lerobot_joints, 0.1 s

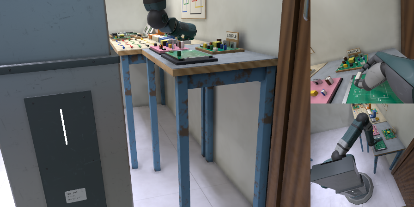R joints 58 55 115 -57 69, 417 -496 883, 82 -24 -52, -27 -96 2, 13, tips 16 27 124, 15 66 125, 6 44 64. Torso joints 673. Base. Camera -735 -66 993, 92 -22 -31, -25 -97 -6
{"j1.pos": 57.7, "j2.pos": 55.1, "j3.pos": 115.3, "j4.pos": -56.7, "j5.pos": 68.9, "grip.pos": 14, "thumb_x.pos": 15.7, "thumb_y.pos": 26.6, "thumb_z.pos": 124.0, "index_x.pos": 14.9, "index_y.pos": 65.6, "index_z.pos": 125.3, "middle_x.pos": 6.3, "middle_y.pos": 44.4, "middle_z.pos": 63.6, "t1.pos": 673.1, "forward.pos": 0.0, "left.pos": 0.0, "turn_left.pos": 0.0}

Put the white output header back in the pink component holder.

{"j1.pos": 55.9, "j2.pos": 52.8, "j3.pos": 114.0, "j4.pos": -51.3, "j5.pos": 57.5, "grip.pos": 0, "thumb_x.pos": 15.9, "thumb_y.pos": 32.5, "thumb_z.pos": 122.9, "index_x.pos": 15.7, "index_y.pos": 59.6, "index_z.pos": 124.1, "middle_x.pos": 6.3, "middle_y.pos": 44.0, "middle_z.pos": 63.9, "t1.pos": 673.1, "forward.pos": 0.0, "left.pos": 0.0, "turn_left.pos": 0.0}
